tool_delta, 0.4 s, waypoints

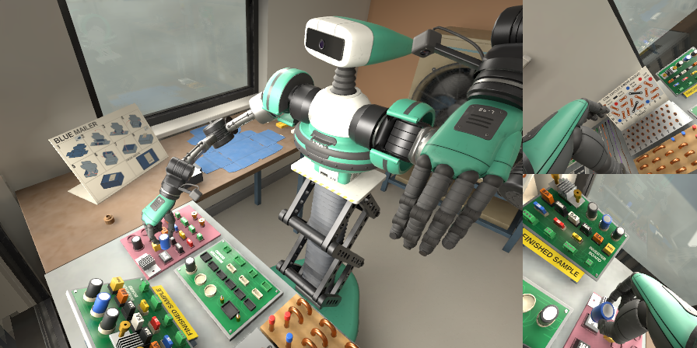R -296 667 620, 0 100 0, -72 0 -69, 15, tips 15 25 125, 15 65 126, 7 44 69, -10 41 61, -21 39 56. L 203 244 275, 0 100 0, 73 0 69, 96, tips 15 12 123, 21 -106 124, 4 -106 125, -13 -107 122, -28 -104 102. Base. Camera 783, 0 57 82, 100 0 0

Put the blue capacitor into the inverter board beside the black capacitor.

R596476508500500499486t500506499i501494499m500500501r500500501l501500500 L500500500500500500500 B500500500
